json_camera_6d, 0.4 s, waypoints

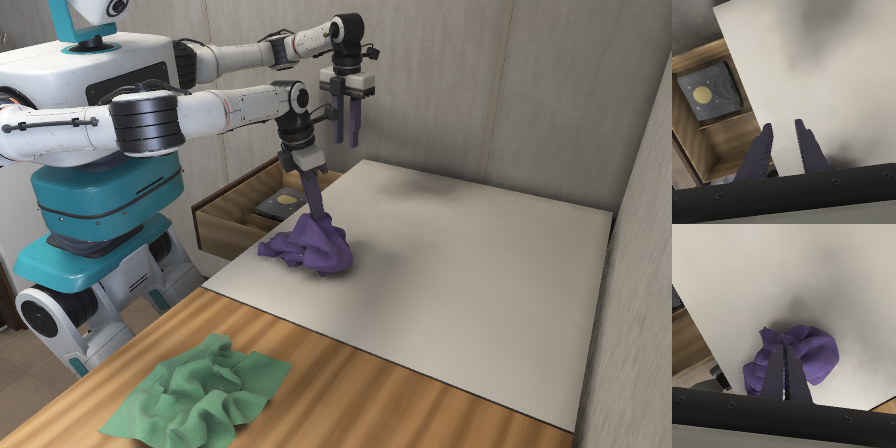R -39 -25 1061, 19 80 58, 41 47 -78, 4. L 25 -206 1229, 0 86 51, 78 32 -54, 35. Base. Camera 1417, -1 -86 -51
{"right": {"position": [-0.039, -0.025, 1.061], "rotation": [0.892, -0.385, 0.238, 0.411, 0.468, -0.782], "gripper": 0.004}, "left": {"position": [0.025, -0.206, 1.229], "rotation": [0.631, -0.397, 0.667, 0.776, 0.320, -0.544], "gripper": 0.035}, "base": [0.000, 0.000, 0.000]}

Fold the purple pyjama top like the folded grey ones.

{"right": {"position": [-0.041, -0.025, 1.058], "rotation": [0.893, -0.382, 0.240, 0.410, 0.469, -0.782], "gripper": 0.001}, "left": {"position": [0.025, -0.206, 1.229], "rotation": [0.631, -0.397, 0.667, 0.776, 0.320, -0.544], "gripper": 0.035}, "base": [0.000, 0.000, 0.000]}
